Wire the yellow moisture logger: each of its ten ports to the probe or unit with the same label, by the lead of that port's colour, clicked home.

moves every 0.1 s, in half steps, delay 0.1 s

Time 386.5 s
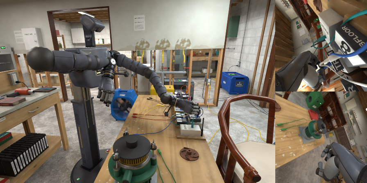C517 R459570422468594489534500406007t518531607i518564608m507543574r490540566l479539560e410510395 L595603468595526517482500598000t518463607i519446608m507456574r490460566l478461560e523556554

Lt500496497i501506497
Lt501490493i502513493m500500497r500500497l501500497
Lt502488492i503515492
Lt501490494i502511494m500500497r500500497
L500502500m500500497r500500497l501500498
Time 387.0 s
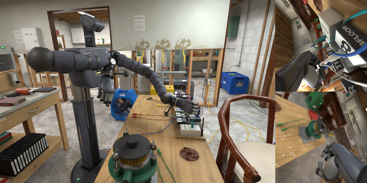C517 R459570422468594489534500406007t518531607i518564608m507543574r490540566l479539560e410510395 L595603468595526517482500598000t518461606i520448608m507456572r490460563l479461557e523556554

L500506500m500500497l500500498
L499512502t501489493i502511493m500500497r500500497l500500498
L499520504t502488493i503512493m500500497r500499498l500500498
L498528506i502512492r500499498l500499498
L498536508t503487492i503513491
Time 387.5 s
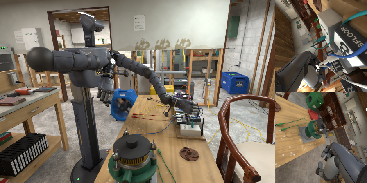C517 R459570422468594488534500406007t518531607i518564608m507543574r490540566l479539560e410510395 L594603468595525517482501598000t516461606i519447608m507456567r490459560l479460554e523557553

L500542508t504486492i503514491r500499499
L500542508t505486492i503516490r500499500
Lt507486491i504516489
L501528504t507485491i504517488
L503514503
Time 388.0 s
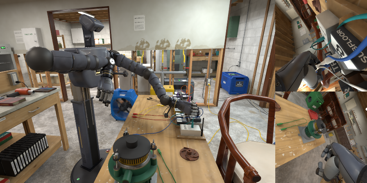C517 R458570422468594488534500406007t518531607i518564608m507543574r490540566l479539560e410510395 L594605468595524517482502598000t512460606i519446609m507456566r490458559l478460553e522558553

L504506501t507484490i504518487
L504506501
Lt507483489i504519486
hold
Lt507482488m500500499r500500499
L501506502t507484489i504517487m499500500r499500500
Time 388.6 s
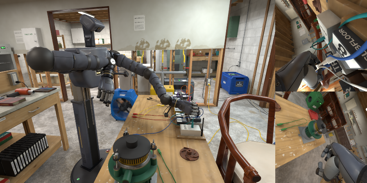C517 R459570422468594488534500406007t518531607i518564608m507543574r490540566l479539560e410510395 L594604468595526517482501598000t513461606i519447609m507456566r490458559l478460553e523558553

L501502502t506493495i502507493m500500503r500500502l500500502
L500496500t505504500i500495498m500500502r500503504l501502503
L494492498500500500500t504508501i499490500m500501507r500501506l501501505
L486480498t503510502i497490500m500500506
L478458498t501507501i498494501r500499503l500500503
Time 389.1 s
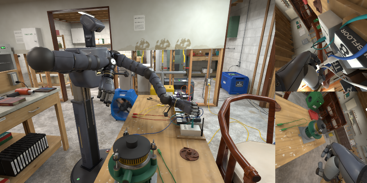C517 R459570422468594489534500406007t518531607i518564608m507543574r490540566l479539560e410510395 L593603468595526517482500598002t517465606i519440608m506457571r490460564l479461557e523557554

L462440495498500506500t500502500r500500502e519464520
L445430495498500514500
L428432498497498524500
L411444499494498536500
L401460498491498545500
